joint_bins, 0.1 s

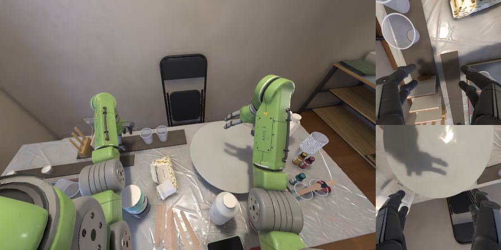R joints -3 -12 93 52 121 147 34, 553 -170 304, 34 2 -94, 0 100 2, 126, tips 18 -74 147, 18 74 147, -18 74 147, -18 -74 147. L joints 27 -1 83 22 47 -131 26, 502 411 147, -1 0 -100, -100 -9 1, 88, tips 18 52 147, 18 -52 147, -18 -52 146, -18 52 147. Torso joints 672. Base. Camera 111 12 776, 65 9 -75, 14 -99 0

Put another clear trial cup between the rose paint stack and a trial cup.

128 128 128 128 128 128 128 255 128 128 128 128 128 128 128 128 128 128 128 128 119 142 117 123 125 133 131 177 128 128 128 128 128 128 128 128 128 128 128 128 128 128 128 128
